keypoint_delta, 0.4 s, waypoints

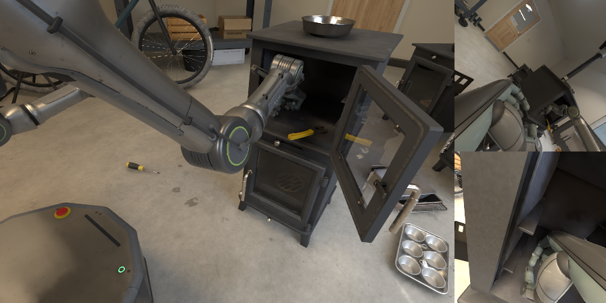R 191 410 796, -11 98 19, 60 -8 79, 4, tips 22 39 128, 23 68 129, 8 54 83, -11 49 75, -25 48 67. L -218 319 808, 81 0 -59, -59 -1 -81, 19, tips 20 -30 128, 20 -82 130, 7 -51 88, -12 -48 78, -26 -47 71. Camera 921, 2 59 81, 100 -3 0

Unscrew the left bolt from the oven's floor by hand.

R500501501502500503496501495t496510496i502492496m500500499r500500500l500500500 L500500500497500497503500504t500500500i500500500m500500500r500500499l500500499
